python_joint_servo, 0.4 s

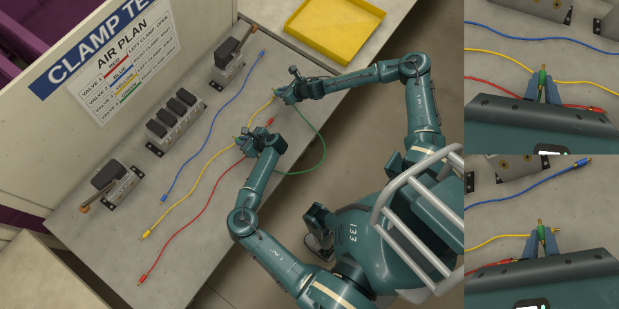R joints 96 60 -123 99 46 -37 -112, 575 -345 58, 65 -1 -76, -2 -100 0, 14. L joints 77 -2 -99 74 -143 76 90, 568 -80 60, 67 3 -74, 4 -100 -1, 14. Torso joints 396. Base. Camera 283 322 1213, 22 -27 -94, -79 -62 -1
right.servo_j([1.673, 1.050, -2.145, 1.723, 0.796, -0.640, -1.947])
right.gripper.move(0.014)
left.servo_j([1.343, -0.041, -1.726, 1.291, -2.504, 1.318, 1.578])
left.gripper.move(0.014)
torso.move(0.396)
base.move(0.000, 0.000, 0.000)

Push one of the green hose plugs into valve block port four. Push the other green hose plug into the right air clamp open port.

right.servo_j([1.680, 1.041, -2.155, 1.698, 0.832, -0.610, -1.997])
right.gripper.move(0.000)
left.servo_j([1.341, -0.039, -1.724, 1.249, -2.499, 1.265, 1.530])
left.gripper.move(0.000)
